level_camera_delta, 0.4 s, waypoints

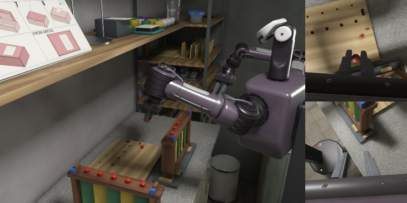R 358 533 1458, -47 79 -40, -65 0 76, 30. L -26 596 1271, -29 92 25, 65 0 76, 17. Base. Camera 828, 0 37 93, 100 0 0

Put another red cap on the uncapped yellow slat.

R500500500500500500500 L580460500499500500483 B500500500
